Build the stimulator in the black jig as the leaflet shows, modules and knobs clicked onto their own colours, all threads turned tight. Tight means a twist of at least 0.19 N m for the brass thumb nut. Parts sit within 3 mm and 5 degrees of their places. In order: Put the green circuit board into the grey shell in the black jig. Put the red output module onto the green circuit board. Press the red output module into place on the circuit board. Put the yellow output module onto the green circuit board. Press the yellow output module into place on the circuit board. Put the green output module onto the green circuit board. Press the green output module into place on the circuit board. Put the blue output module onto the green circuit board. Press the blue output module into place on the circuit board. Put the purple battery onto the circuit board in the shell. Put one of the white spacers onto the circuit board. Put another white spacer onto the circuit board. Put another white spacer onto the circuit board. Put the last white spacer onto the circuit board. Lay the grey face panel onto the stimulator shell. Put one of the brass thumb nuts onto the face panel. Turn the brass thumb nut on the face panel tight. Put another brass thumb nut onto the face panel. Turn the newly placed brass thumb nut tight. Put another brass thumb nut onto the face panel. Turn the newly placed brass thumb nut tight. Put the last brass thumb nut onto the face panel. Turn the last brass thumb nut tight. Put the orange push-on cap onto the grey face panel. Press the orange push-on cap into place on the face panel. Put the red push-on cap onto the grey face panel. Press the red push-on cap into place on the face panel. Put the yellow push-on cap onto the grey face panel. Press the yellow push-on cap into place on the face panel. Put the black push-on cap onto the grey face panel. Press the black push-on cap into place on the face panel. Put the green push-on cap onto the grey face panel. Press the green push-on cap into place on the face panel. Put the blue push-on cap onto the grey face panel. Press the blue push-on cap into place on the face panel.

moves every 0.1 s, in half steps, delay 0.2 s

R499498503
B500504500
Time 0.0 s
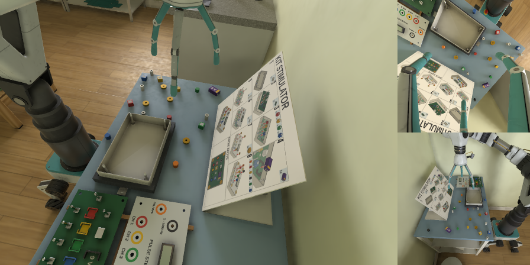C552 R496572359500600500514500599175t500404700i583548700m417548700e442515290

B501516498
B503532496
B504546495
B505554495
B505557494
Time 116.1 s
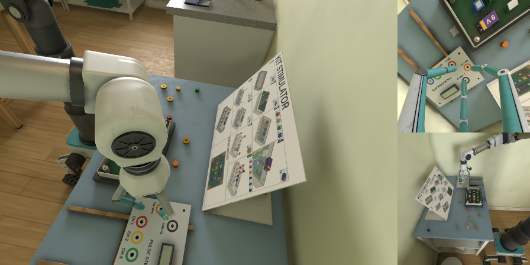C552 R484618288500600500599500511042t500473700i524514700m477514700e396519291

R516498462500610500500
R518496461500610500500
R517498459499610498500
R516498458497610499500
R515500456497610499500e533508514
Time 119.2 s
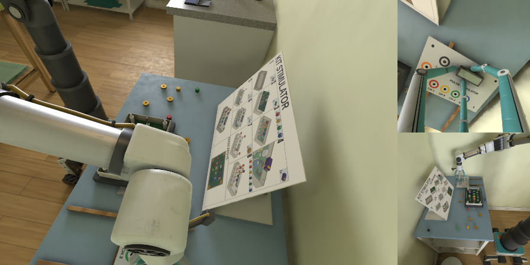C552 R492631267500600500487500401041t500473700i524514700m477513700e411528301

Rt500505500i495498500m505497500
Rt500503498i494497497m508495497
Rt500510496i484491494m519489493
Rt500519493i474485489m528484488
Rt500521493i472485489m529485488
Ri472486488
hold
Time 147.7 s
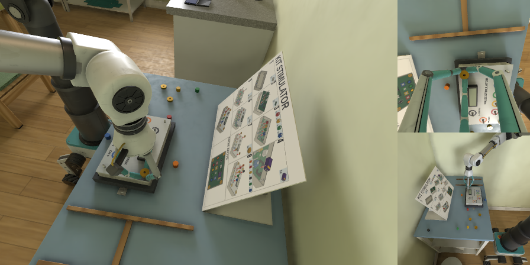C552 R474623311500600500443500582018t500487698i514505698m486511699e393512289

R500496504500658500500i484497495m514486494
R502496504500658500500t500511497i482496494m516485493
R502496504500658500500t500513496i479495493m518484492
R503496501498656501500t500514495i478495492m519484491e498506501
R503496501498656501500i478496492
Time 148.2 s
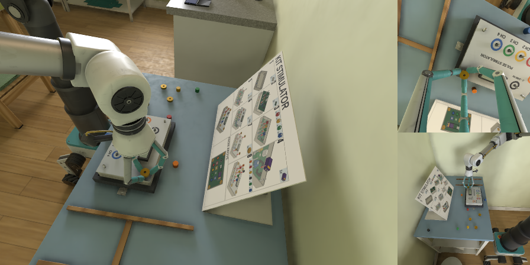C552 R474623311499600500549500587018t500486699i513506699m485510699e392514289

R504496498497656499500m518483491
R504496498499658498500e497502499
R504496498499658498500
R502496499499658498500
R501496497500658500500i479497493
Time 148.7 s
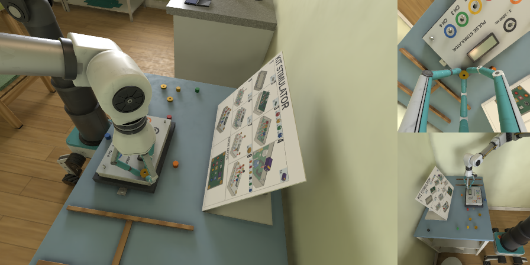C552 R474623312499600501600501494018t500486699i513506698m485509699e392515289

R501496497500658500500
R498496496498658501500e496504500
R498496496498658501500i480497493m519486492
R496496497498658501500
R495496498498656501500
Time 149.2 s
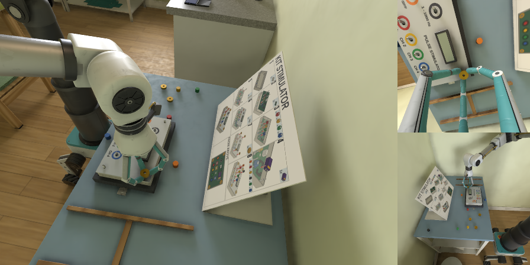C552 R474623312500600501538501408018t500486699i512507698m484508699e391516290

R495496498498656501500e496504500
R493496499497632499500t500507498i490498497m511493496
R494496501497590499500t500499500i501500500m501500500
R492496502500522500500m500501500
R494496501500450500500t500499500i501501500m499500500
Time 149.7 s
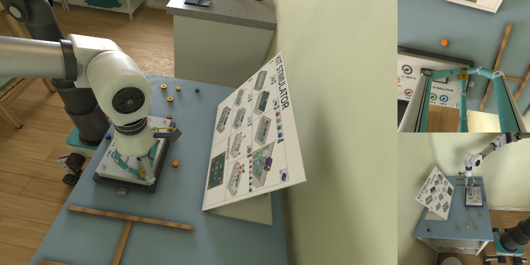C552 R474623311500600500439500421018t500486699i512507698m483508699e390517290

R496496502500396500500t500499500i501502500m498501500
R496496502500366500500t500499500i502502500m497501500
R496496502500356500500t500495500i505503500m496503500e504490498
R499496503500354500500t500494500m498502500
R499496503500354500500i504502501
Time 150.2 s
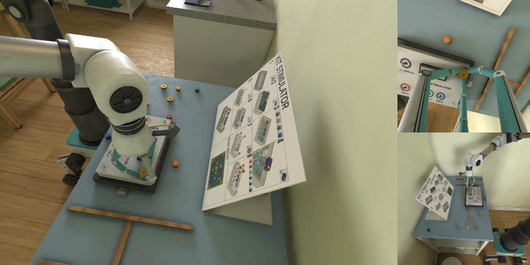C552 R474623311500600500481500402026t500482699i515509699m481510699e390517289

R499496503500354500500
R497498504500354500500e504492500
R499498503500354500500t500501500
R499496503500354500500
R499498503500354500500
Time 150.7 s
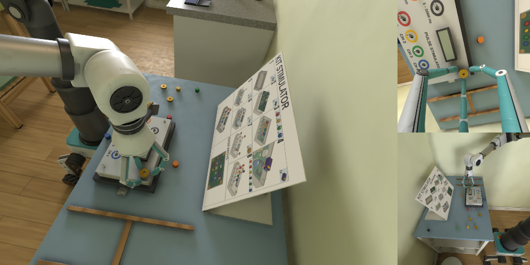C552 R474623311500600500575500434035t500476699i520512700m479512699e391515289

R499496503500354500500
R499496503500354500500e506488499
R499496503500354500500
R499498503500352500500
R496498502500352500500
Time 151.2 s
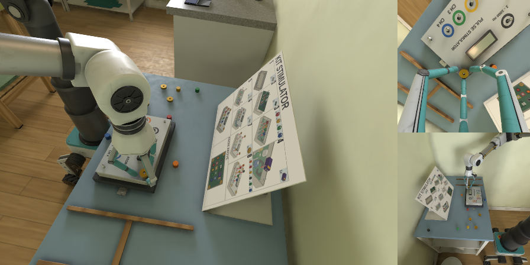C552 R474623311500600500595500532034t500477699i520512700m479512699e392513289

R496498502500354500500
R496496502500354500500
R499496503500354500500e504492500
R499496503500354500500
R499498503500354500500
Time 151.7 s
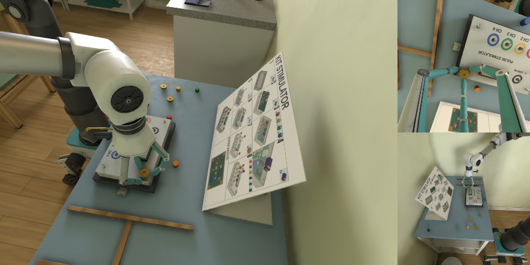C552 R474623311500600500520500598034t500477699i520512700m479512699e392513289

R497498504500354500500
R499498503500354500500
R499496503499352498500e502492499
R499496503500352500500
R496498502500354500500t500504500i495497500m504498500
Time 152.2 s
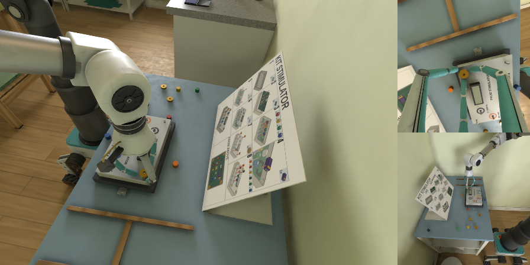C552 R474623311499600500426500567034t500477699i520512700m479512699e393511289

R496498502500354500500
R496500502500378500500t500504500m504498500
R499498503500422500500t500504500i496498500m504498500
R499498503t500504500i497498500m504498500
Rt500502500i496498499m504498499
